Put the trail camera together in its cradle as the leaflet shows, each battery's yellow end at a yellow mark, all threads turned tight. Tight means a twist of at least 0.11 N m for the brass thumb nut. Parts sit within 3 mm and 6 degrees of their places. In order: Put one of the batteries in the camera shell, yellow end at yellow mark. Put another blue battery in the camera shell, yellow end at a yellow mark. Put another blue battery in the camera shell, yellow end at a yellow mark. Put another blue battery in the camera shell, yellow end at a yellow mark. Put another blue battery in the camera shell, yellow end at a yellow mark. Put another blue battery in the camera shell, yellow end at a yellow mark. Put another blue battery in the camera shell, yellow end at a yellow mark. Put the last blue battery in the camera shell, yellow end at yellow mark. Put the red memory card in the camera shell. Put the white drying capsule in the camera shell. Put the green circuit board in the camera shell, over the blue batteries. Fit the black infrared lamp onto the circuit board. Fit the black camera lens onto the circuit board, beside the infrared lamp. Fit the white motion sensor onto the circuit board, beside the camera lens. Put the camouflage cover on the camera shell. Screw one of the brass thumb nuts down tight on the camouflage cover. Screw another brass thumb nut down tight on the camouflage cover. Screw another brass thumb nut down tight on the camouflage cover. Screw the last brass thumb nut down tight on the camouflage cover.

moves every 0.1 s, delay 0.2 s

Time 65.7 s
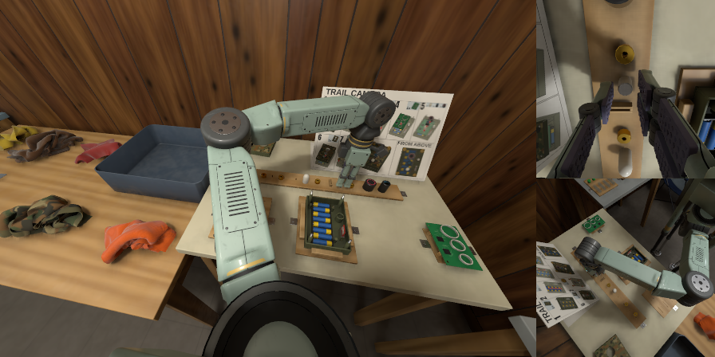C546 R566611360500600500484500401026e480552331

hold
hold
hold
hold
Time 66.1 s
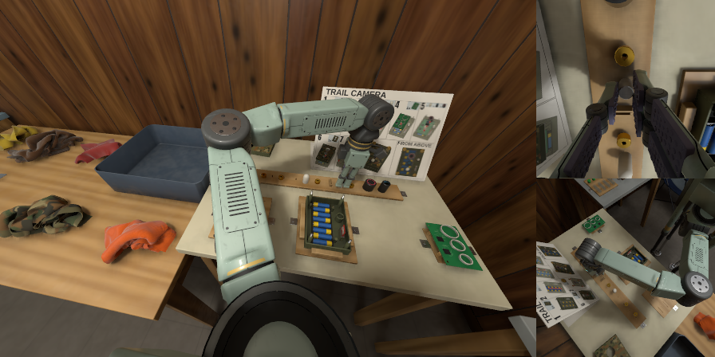C546 R566612360500600500484500401015e480553332

R500498500500500500494
R500491500
R499482499
R497469492500500500504
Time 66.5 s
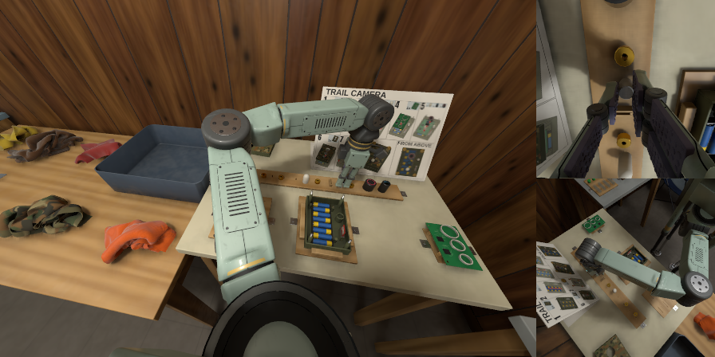C546 R566612360500600500484500401014e480552331

R494460483
R489463468
R486472455
R483484447e476498490
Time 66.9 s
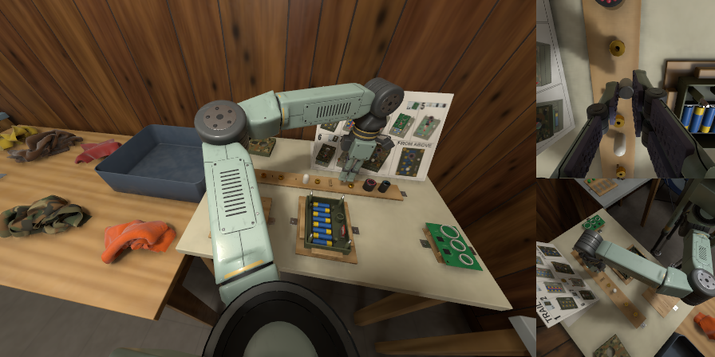C546 R564600357500600500484500401014e479546329

R482496446e477510495
R483513453
R486526460
R493528476
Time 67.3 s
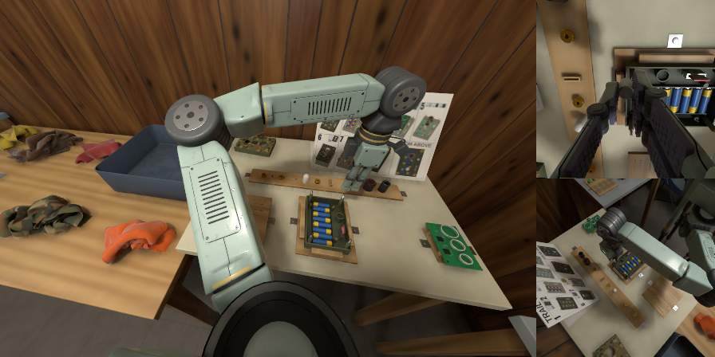C546 R558592336500600501484501401014e469544324

R497524490
R499516498
R500509500
R500504500
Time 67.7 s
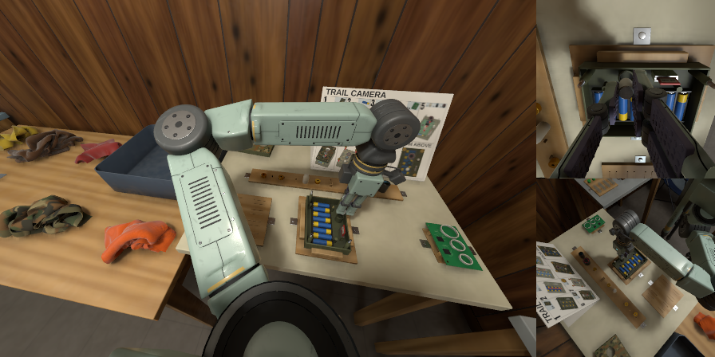C546 R554602325499600500484500401014e465548323

hold
R500500500
hold
hold
